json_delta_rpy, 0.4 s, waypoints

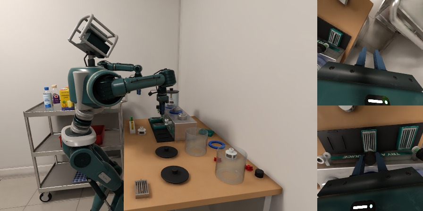R 480 -33 132, 0 0 -100, 19 98 0, 31. L 458 315 212, -1 0 -100, 1 100 0, 22. Base. Camera -182 -1109 504, 49 83 -25, 86 -51 0

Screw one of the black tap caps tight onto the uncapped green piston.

{"right": {"position": {"x": 0.9, "y": -0.2, "z": -0.1}, "rotation": {"roll": 0.0, "pitch": 0.0, "yaw": -37.3}, "grip": 0.18}, "left": {"position": {"x": 0.2, "y": -0.1, "z": 0.0}}}
